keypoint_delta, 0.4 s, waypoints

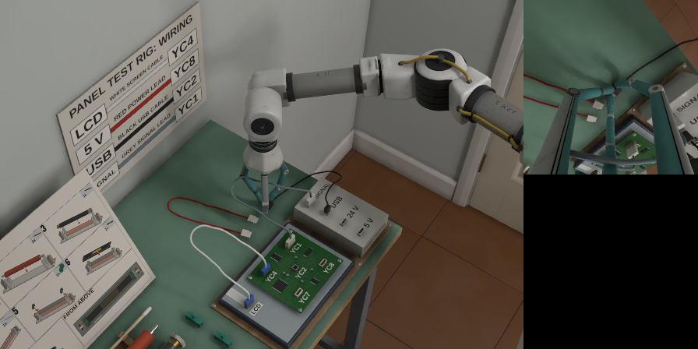R 10 1422 1075, 1 100 -1, 90 -1 -43, 11, tips 0 1 198, 15 7 199, -15 8 199. Base. Camera 1437, 0 78 63, 100 0 0

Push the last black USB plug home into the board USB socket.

R483501516505500497487501509t500506498i489495496m511495497
